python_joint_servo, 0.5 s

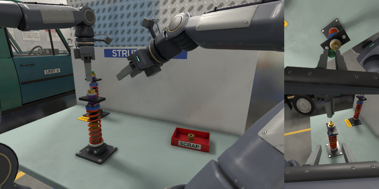R joints 48 22 92 106 -6 39 -35, 402 23 371, 26 81 -53, 95 -31 0, 52. L joints -3 19 16 70 -24 97 -32, 470 221 340, 1 0 -100, -75 -66 -1, 18. Torso joints 410. Base. Camera -92 -199 455, 91 32 -27, 33 -95 -1
right.servo_j([0.845, 0.389, 1.600, 1.850, -0.111, 0.676, -0.619])
right.gripper.move(0.052)
left.servo_j([-0.051, 0.329, 0.272, 1.224, -0.427, 1.695, -0.566])
left.gripper.move(0.018)
torso.move(0.410)
base.move(0.000, 0.000, 0.000)

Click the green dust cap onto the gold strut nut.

left.servo_j([-0.061, 0.314, 0.272, 1.292, -0.415, 1.652, -0.502])
left.gripper.move(0.000)
